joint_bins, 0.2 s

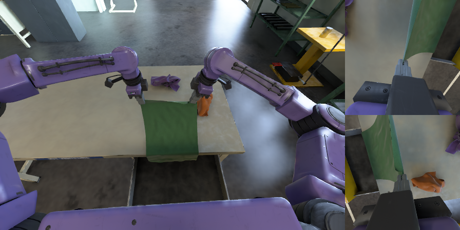R joints 81 44 108 101 -55 -107 0, 522 -120 1028, 7 26 -96, 100 -2 6, 2. L joints 119 32 63 95 -42 -87 -11, 528 114 1029, 6 -5 -100, -100 2 -6, 2. Torso joints 769. Base. Head -3 54. Camera 123 -4 1475, 58 -3 -81, -5 -100 0

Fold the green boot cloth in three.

124 122 126 114 120 134 117 0 119 122 127 114 124 133 119 0 128 128 128 128 128 128
